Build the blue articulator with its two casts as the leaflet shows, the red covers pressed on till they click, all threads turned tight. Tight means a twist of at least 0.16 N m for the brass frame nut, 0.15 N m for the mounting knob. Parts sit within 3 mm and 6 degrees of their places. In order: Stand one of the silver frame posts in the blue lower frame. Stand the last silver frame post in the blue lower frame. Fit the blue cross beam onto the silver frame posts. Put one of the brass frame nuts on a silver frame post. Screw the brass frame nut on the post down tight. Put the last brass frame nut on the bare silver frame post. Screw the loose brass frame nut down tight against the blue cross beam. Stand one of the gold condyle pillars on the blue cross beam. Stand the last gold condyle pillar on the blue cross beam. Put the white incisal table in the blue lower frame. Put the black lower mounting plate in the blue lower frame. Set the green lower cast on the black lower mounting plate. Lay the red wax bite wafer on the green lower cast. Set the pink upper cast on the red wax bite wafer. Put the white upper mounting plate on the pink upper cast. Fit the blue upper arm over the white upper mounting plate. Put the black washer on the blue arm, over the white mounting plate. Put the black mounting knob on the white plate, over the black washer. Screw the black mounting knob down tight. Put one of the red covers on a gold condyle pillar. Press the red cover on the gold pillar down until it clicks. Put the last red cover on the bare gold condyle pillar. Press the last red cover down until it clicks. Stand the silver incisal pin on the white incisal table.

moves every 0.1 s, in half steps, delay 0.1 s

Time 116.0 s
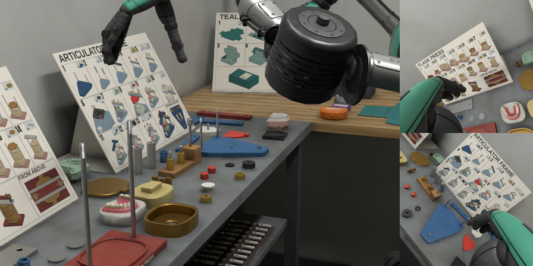C515 R555561641500600500400500508096t515488623i521606624m504606625r487607622l472604602e640570631 L478541525500600500600500490096t515512623i521394624m504394625r487393622l472396602e534530452

hold
B501497498
B504488492
B507475483
B510462475
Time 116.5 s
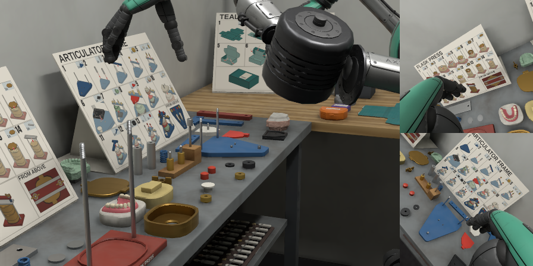C515 R558560646500600501401500511096t515488623i521606624m504606625r487607622l472604602e642570636 L477541532500600501599500488096t515512623i521394624m504394625r487393622l472396602e531530459

B513452468
B515444462
B516439459
B516436457
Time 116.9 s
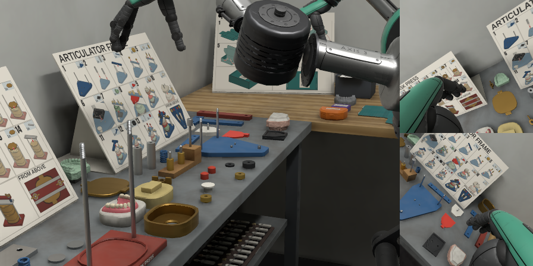C515 R568561677500600500402500521096t515488623i521606624m504606625r487607622l472604602e652570657 L477541572500600500598500478096t515512623i521394624m504394625r487393622l472396602e523530492

L502498500 B516437457
B516440459
R502498498 B515445464
B513454469
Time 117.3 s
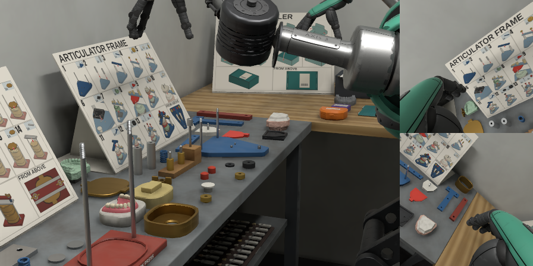C515 R585561708500600499405500532096t515488623i521606624m504606625r487607622l472604602e665570678 L481541615500600499594500467096t515512623i521394624m504394625r487393622l472396602e518530530

B510465476
B506477484
hold
hold
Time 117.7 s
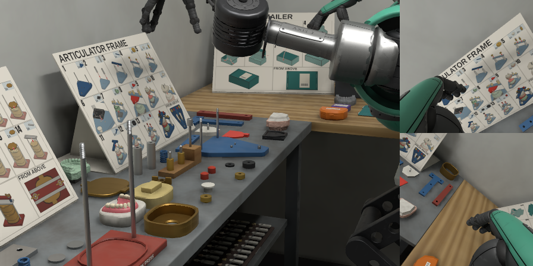C515 R593562721500600499407500537096t515488623i521606624m504606625r487607622l472604602e671570687 L485541633500600499593500462096t515512623i521394624m504394625r487393622l472396602e517530546

hold
hold
hold
hold
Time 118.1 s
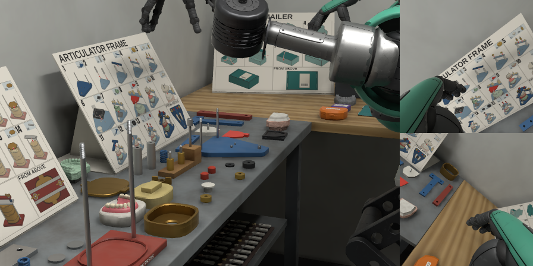C515 R593561720500600500407500537096t515488623i521606624m504606625r487607622l472604602e671570686 L485541632500600500593500462096t515512623i521394624m504394625r487393622l472396602e517530546

hold
hold
hold
hold
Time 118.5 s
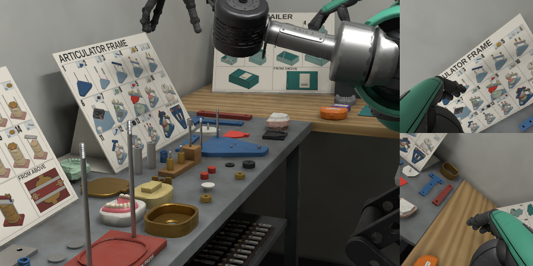C515 R593561720500600500407500537096t515488623i521606624m504606625r487607622l472604602e671570686 L485541632500600500593500462096t515512623i521394624m504394625r487393622l472396602e517530546

hold
hold
Li501500500r500508501l500501501
Li502500500m501500500r500538496l502520507
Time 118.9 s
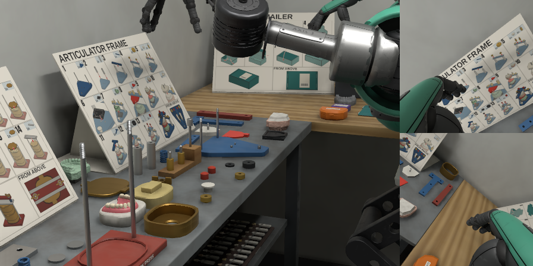C515 R593561720500600500407500537096t515488623i521606624m504606625r487607622l472604602e671570686 L485541632500600500593500462096t515512623i521394624m504394625r488395622l472396602e517530546

Li502500500m502500500r502563471l505552499
Lr502554450l507563471
Lr503527451l505542452
Li501500500
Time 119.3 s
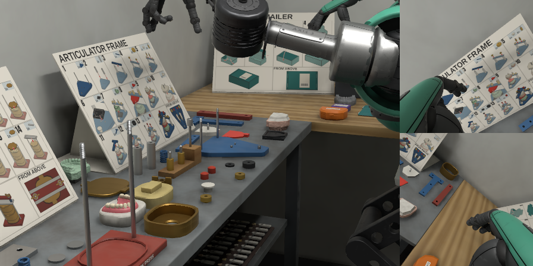C515 R593561720500600500407500537096t515488623i521606624m504606625r487607622l472604602e671570686 L485541632500600500593500462096t515512623i523394624m506394625r490460576l479462579e517530546

Ll500500484
Ll501500498
L497508494t500495501i500509501m500506500r500500498l501500497
L489526483t500489501i500514501m500511500
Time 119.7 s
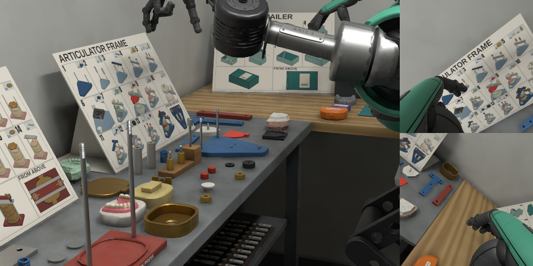C515 R593561720500600500407500537096t515488623i521606624m504606625r487607622l472604602e671570686 L485541632500600500593500462096t515512623i524395624m506394625r490460567l479462563e517530546

L480546470t500489501i500514500m500512500r500500499
L473564458t500487500i500511500m500512500
L468576451t500487500i500511500m500512500
L466580447t500488500i500506500m500512500
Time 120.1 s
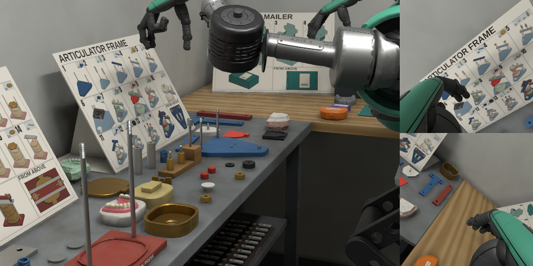C515 R593561720500600500407500537096t515488623i521606624m504606625r487607622l472604602e671570686 L480554623500600500593500462068t515495624i524414625m506411625r490460566l479461560e514539536

L468580447t500494500i500505500m500505500
L468580449500502500500t499500500i500501500e499538436
L466580449t500494500i500504500m500502500r500500499
L466580447t500499500i500501500r499500500
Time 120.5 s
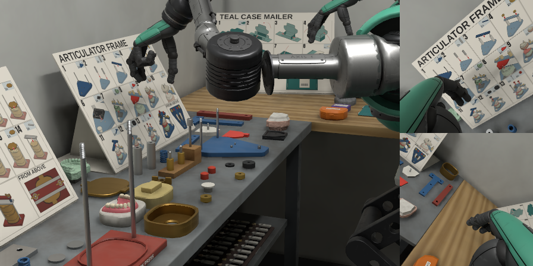C515 R593561720500600500407500537096t515488623i521606624m504606625r487607622l472604602e671569686 L473571613500600500592500461057t515489624i524419625m506417625r490460566l479461560e514548523

L468582447t500495500i500503500
L468580449t500501500i500499500r500500501
L472570453
L477558462t500501500
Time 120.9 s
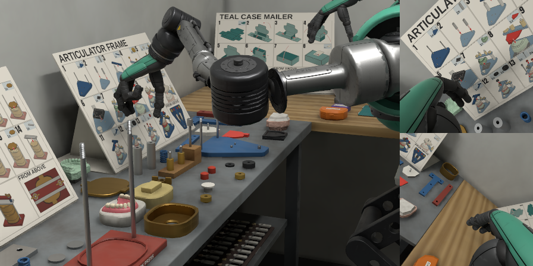C515 R593561720500600500407500537096t515488623i521606624m504606625r487607622l472604602e671569686 L466587602500600500592500461053t515487624i524420625m506419625r490460566l479461559e516555512

L484536475
L493516489
L498502498
hold
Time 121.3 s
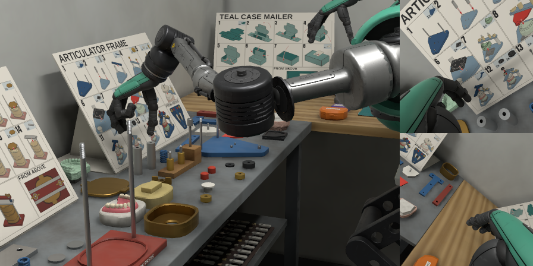C515 R593561720500600500407500537096t515488623i521606624m504606625r487607622l472604602e671569686 L464592599500600500592500461053t515487624i524419625m506419625r490460566l479461559e517557510

hold
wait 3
L502520502t500494500i500506500m500506500
L502538504t500489500i500511500m500511500e500508498
L502544502t500488500i500512500m500512500
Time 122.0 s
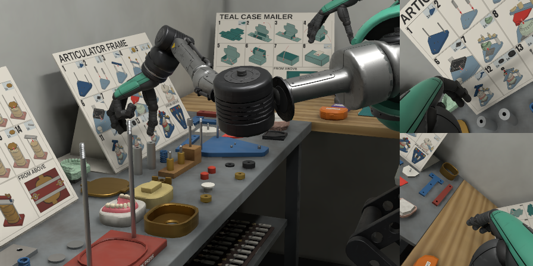C515 R593561720500600500407500537096t515488623i521606624m504606625r487607622l472604602e671570686 L465595599500600500592500461048t515485624i524422625m506422625r490460566l479461559e517559510

L498534500t500489500i500512500m501512500
L500532500t500490500i500512500m501512500
L502532500t500490500i500505500m500505500
L502528498t500496500i500506500m500506500
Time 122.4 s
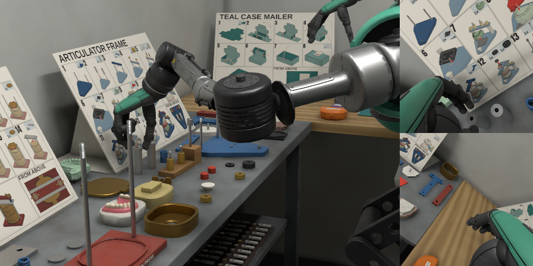C515 R593561720500600500407500537096t515488623i521606624m504606625r487607622l472604602e671570687 L464603599500600500592500461019t515471625i524438626m507437626r490460566l479461559e518561509

L500520500
L500512500t501496498i499504498m500504498r500500499
L500506500t501488496i499506498m499505497r500500497l500500498
Lt502484495i499506498m499505497
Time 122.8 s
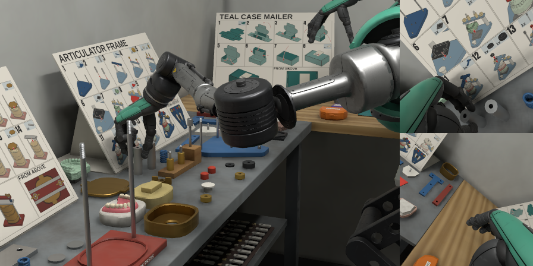C515 R593561720500600500407500537096t515488623i521606624m504606625r487607622l472604602e671570687 L465606599500600500592500461014t515469624i524440625m507440625r490460566l479461559e518562509

Lt502484495i499507498m500506498r500500497l501500497
Li498508497r500500497
Li498509497m500507497r500500497l501499497
Lt501485495r500500497
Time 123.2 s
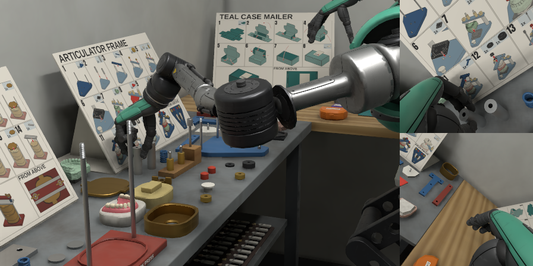C515 R593561720500600500407500537096t515488623i521606624m504606625r487607622l472604602e671570687 L464606599500600500592500461011t516466624i524440625m506440625r490460562l479461556e518562509

Lr500500497l500500498
Ll500500498
Lr500499497l500500498
hold
L500498500
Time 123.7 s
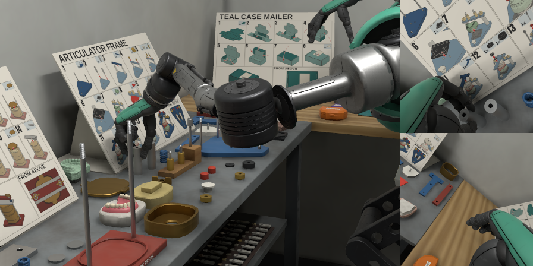C515 R593561720500600500407500537096t515488623i521606624m504606625r487607622l472604602e671570687 L464606599500600500592500461011t516466624i524441625m506441625r491460558l479460553e518562509

L500494500t500485495r499499499l500499499
L500486500
L500476500
L502462500r500498499l500499499
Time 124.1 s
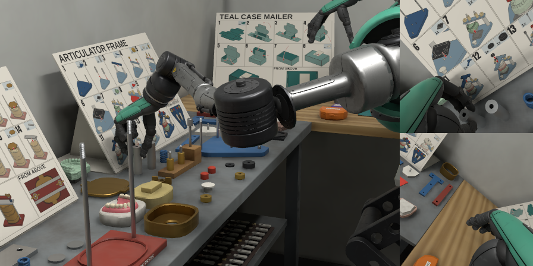C515 R593561720500600500407500537096t515488623i521606624m504606625r487607622l472604602e671570687 L464605599500600500592500461011t515466624i524441625m506441625r490459557l479459552e518561509

L504446502
L507426507
L519414518e491464515
L537420535e490464527
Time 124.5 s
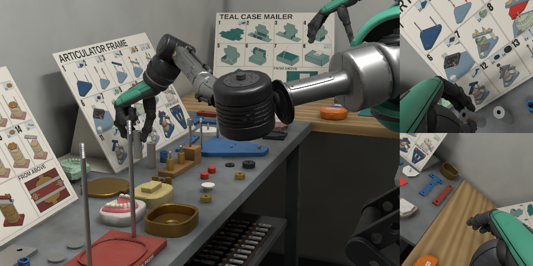C515 R593561720500600500407500537096t515488623i521606624m504606625r487607622l472604602e671570687 L465592600500600500592500461011t515466624i524441625m506441625r490457556l478459551e517556511

L556436551
L567452562
L571460566
L573466568
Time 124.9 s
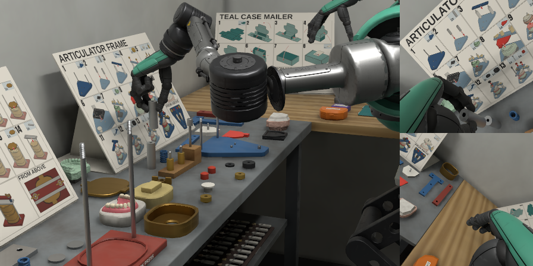C515 R593561720500600500407500537096t515488623i521606624m504606625r487607622l472604602e671570686 L477580611500600500592500461011t515466624i524441625m506441625r490457556l478459551e514552521

L575472568e497480564
L575488568500502500500e499486564
L573506566e503496564
L561518557e505504559
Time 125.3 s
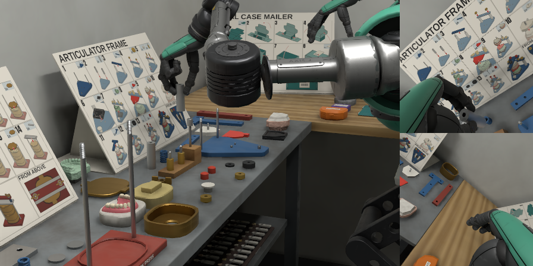C515 R593561720500600500407500537096t515488623i521606624m504606625r487607622l472604602e671569686 L490575624500600500592500461011t515466624i524441625m506441625r490457556l478459551e514549531

L546516544
L526512522
hold
hold
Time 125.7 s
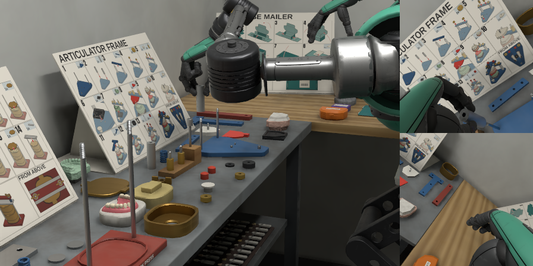C515 R593561720500600500407500537096t515488623i521606624m504606625r487607622l472604602e671569686 L500579633500600500592500461011t515466624i524441625m506441625r490457556l478459551e515550540

hold
hold
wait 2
L500502500
L500506500
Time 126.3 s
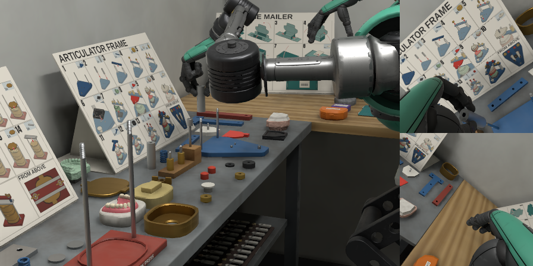C515 R593561720500600500407500537096t515488623i521606624m504606625r487607622l472604602e671569686 L500579633500600500592500461011t515466624i524441625m506441625r490457556l478459551e515551540

L500510500502500502500
L500510500
L500510498502500502500
L500510500
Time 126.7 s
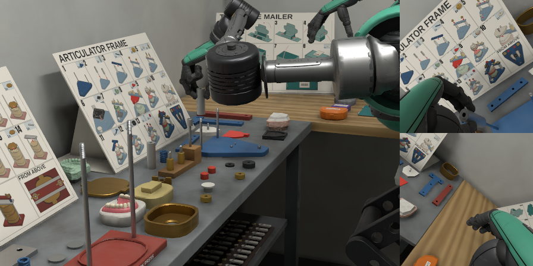C515 R593561720500600500407500537096t515488623i521606624m504606625r487607622l472604602e671569686 L500581633499600501592501461011t515466624i524441625m506441625r490457556l478459551e515552539

L500510500
L500508500
L500506500
L500506500
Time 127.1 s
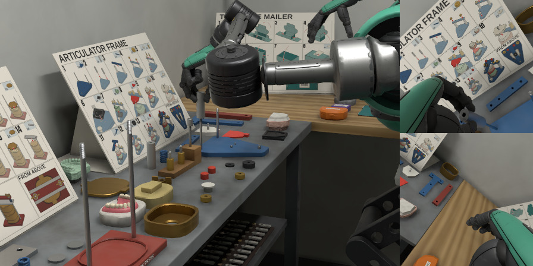C515 R593561720500600500407500537096t515488623i521606624m504606625r487607622l472604602e671569686 L500583633498600501592502461011t515466624i524441625m506441625r490457556l478459551e515553539

L500506500t499486495i498509497m500506498
L500508498
L500506500
L500506500
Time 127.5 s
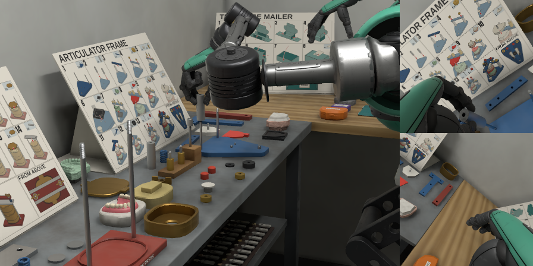C515 R593561720500600500407500537096t515488623i521606624m504606625r487607622l472604602e671569686 L500585633498600501592502461011t514466624i524441625m506440625r490457556l478459551e515554538

hold
L500502498
Lt501487496
L502502498
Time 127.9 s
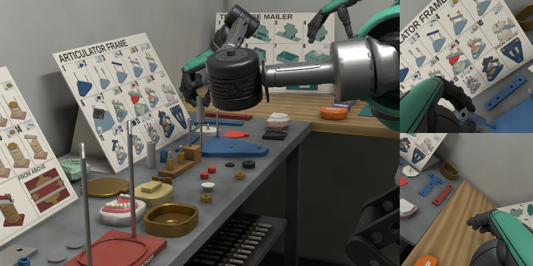C515 R593561720500600500407500537096t515488623i521606624m504606625r487607622l472604602e671569686 L500585633498600501592502461011t514466624i524441625m506440625r490457556l478459551e515554538

L504502500
L502502502
L500504502
L498504500
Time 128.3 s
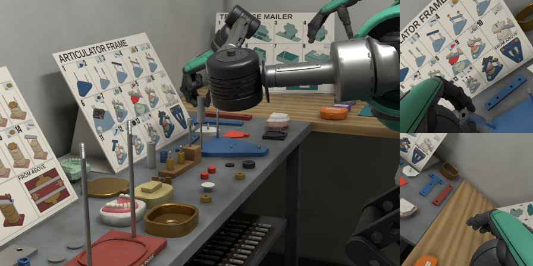C515 R593561720500600500407500537096t515488623i521606624m504606625r487607622l472604602e671569686 L500585633498600501592502461011t514466624i524441625m506440625r490457556l478459551e515554539

hold
L498508498
L500510498
L500500500t502487496
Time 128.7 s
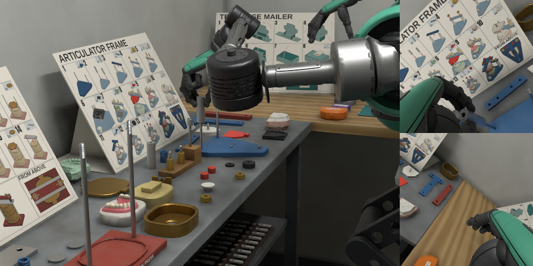C515 R593561720500600500407500537096t515488623i521606624m504606625r487607622l472604602e671569686 L500586633498600501592502461011t514466624i524441625m506440625r490457556l478459551e515554538

hold
hold
hold
hold
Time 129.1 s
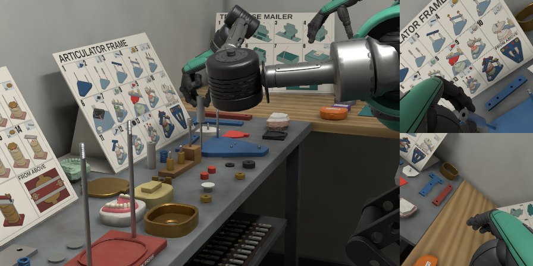C515 R593561720500600500407500537096t515488623i521606624m504606625r487607622l472604602e671570686 L500585633498600501592502461011t515467624i524441625m506440625r490457556l478459551e515554539

hold
hold
L500500498
L500498498502500502500
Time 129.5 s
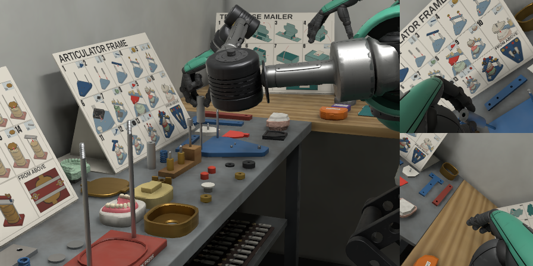C515 R593561720500600500407500537096t515488623i521606624m504606625r487607622l472604602e671569686 L500585633498600501592502461011t515467624i524441625m506441625r490457556l478459551e515554538

hold
L498500500
L498502500
L500502498
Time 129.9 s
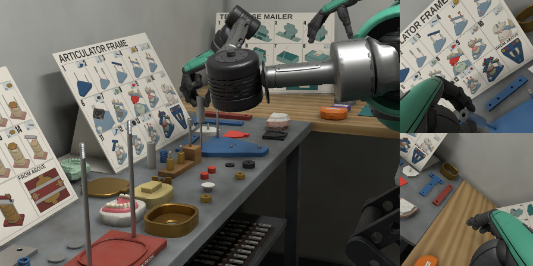C515 R593561720500600500407500537096t515488623i521606624m504606625r487607622l472604602e671569686 L500585633497600502592503461011t515467624i524441625m506441625r490457556l478459551e515554538

L502502498
L504502498
L502500502
hold
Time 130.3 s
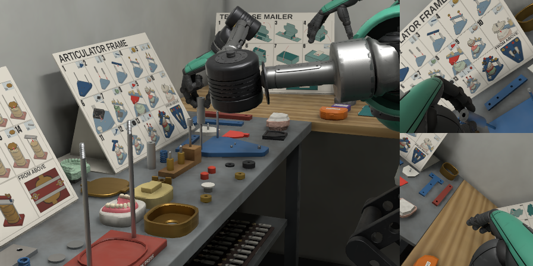C515 R593561720500600500407500537096t515488623i521606624m504606625r487607622l472604602e671569686 L500586633497600502592503461011t515467624i524441625m506441625r490457556l478459551e515555538

L498500502
L498502500
hold
L500504498
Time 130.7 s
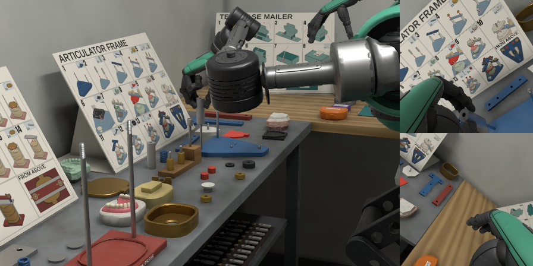C515 R593561720500600500407500537096t515488623i521606624m504606625r487607622l472604602e671569686 L500586633497600502592503461011t515467624i524441625m506441625r490457556l478459551e515555538

L502506498
L502508500
hold
L500500500
